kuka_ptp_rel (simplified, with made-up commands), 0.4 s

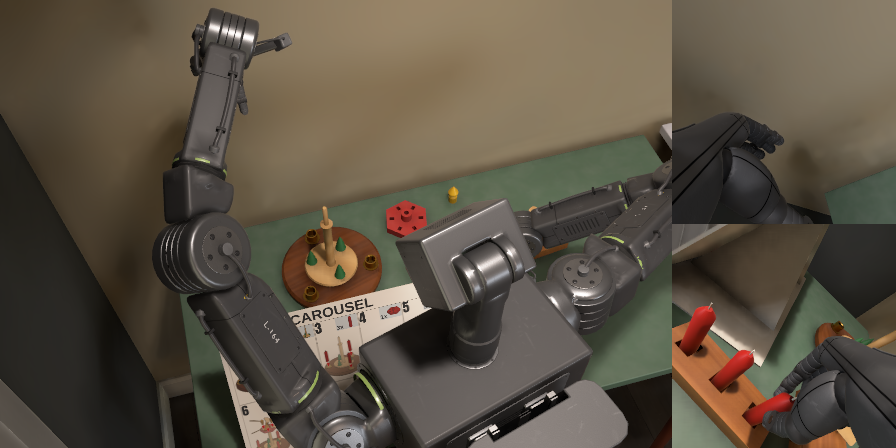R joints 84 79 -126 132 70 -26 -18, 313 -208 69, 0 -1 -100, 34 94 0, 6, tips 12 26 105, 13 51 106, 6 37 59, -8 34 53, -18 33 48. L joints 145 16 -120 62 117 -77 38, 581 100 587, 0 0 -100, -100 0 0, 81, tips 13 10 103, 18 -89 104, 3 -90 105, -11 -90 102, -24 -88 86. Torso joints 724. Base. Camera -310 340 1439, 54 -24 -80, -48 -87 -6

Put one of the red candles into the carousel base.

R: PTP_REL {A1 2.01, A2 2.14, A3 1.53, A4 2.24, A5 3.03, A6 -3.15, A7 -1.44}
R: GRIP(0.0)
R: SET_index({index_x 0.0, index_y -0.3, index_z -1.0})
R: SET_middle({middle_x 0.1, middle_y 0.1, middle_z -2.9})
R: SET_ring({ring_x 0.1, ring_y -0.1, ring_z -2.0})
R: SET_little({little_x -0.5, little_y 0.1, little_z -2.6})
L: PTP_REL {A1 -0.03, A2 -0.03, A3 0.00, A4 -0.06, A5 0.00, A6 -0.01, A7 -0.03}
